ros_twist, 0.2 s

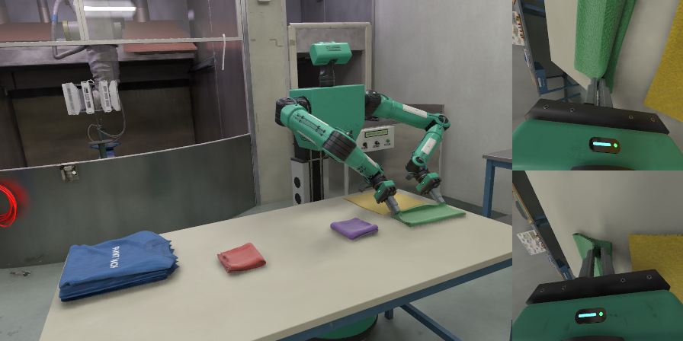R 483 18 830, 75 -11 -65, -64 10 -76, 14. L 518 251 830, 75 -11 -65, -64 9 -76, 4. Base. Camera 1472 -1087 1383, -88 41 -23, 44 89 -7

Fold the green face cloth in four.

right_twist: {linear: {x: 0.000, y: 0.000, z: 0.000}, angular: {x: 0.00, y: 0.00, z: 0.00}}
right_gripper: {position: 0.024}
left_twist: {linear: {x: 0.000, y: 0.000, z: 0.000}, angular: {x: 0.00, y: 0.00, z: 0.00}}
left_gripper: {position: 0.024}
cmd_vel: {linear: {x: 0.000, y: 0.000}, angular: {z: 0.00}}
